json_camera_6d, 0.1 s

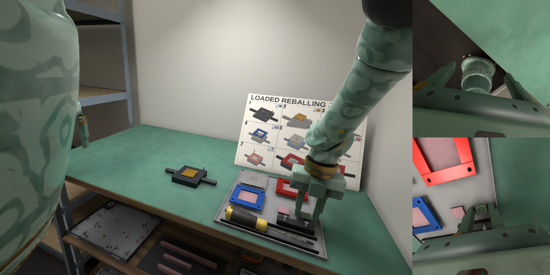R 260 195 514, -6 94 34, 92 18 -35, 32. L -419 17 583, -5 94 34, 99 1 12, 110. Base. Camera 1190, 5 -94 -35
{"right": {"position": [0.260, 0.195, 0.514], "rotation": [0.386, -0.294, 0.874, 0.920, 0.183, -0.345], "gripper": 0.032}, "left": {"position": [-0.419, 0.017, 0.583], "rotation": [-0.107, -0.348, 0.931, 0.993, 0.010, 0.118], "gripper": 0.110}, "base": [0.000, 0.000, 0.000]}

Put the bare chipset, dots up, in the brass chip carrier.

{"right": {"position": [0.260, 0.195, 0.514], "rotation": [0.385, -0.294, 0.875, 0.921, 0.182, -0.344], "gripper": 0.029}, "left": {"position": [-0.419, 0.017, 0.583], "rotation": [-0.107, -0.348, 0.931, 0.993, 0.010, 0.118], "gripper": 0.110}, "base": [0.000, 0.000, 0.000]}
